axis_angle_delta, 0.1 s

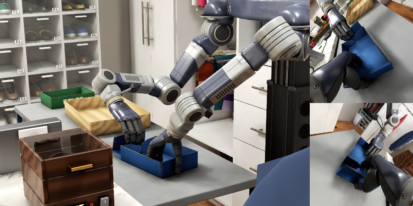R 524 -54 904, -2 16 -99, -18 97 16, 47, tips 15 14 124, 21 76 125, 4 76 125, -13 77 122, -28 78 109. L 503 153 877, -1 3 -100, -24 97 3, 62, tips 15 -9 124, 20 -89 125, 4 -82 125, -13 -81 122, -27 -83 109. Base. Camera 1220 1448 1466, -45 -86 -25, -88 47 -2

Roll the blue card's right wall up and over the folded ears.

right position: -0.1 1.4 1.5; rotation: 0.94 0.35 0.00 2.1; gripper: 3.2; thumb: 0.1 1.4 -0.2; index: -0.1 -0.5 0.0; middle: 0.0 -0.3 0.0; ring: 0.0 -0.6 0.0; little: 0.0 -0.5 0.0
left position: -0.2 0.2 -1.2; rotation: 0.94 0.30 -0.17 2.3; gripper: 4.7; thumb: 0.0 -0.4 0.0; index: 0.1 0.2 0.1; middle: 0.0 0.0 0.0; ring: 0.0 0.0 0.0; little: -0.1 0.0 0.0
base: 0.0 0.0 0.0
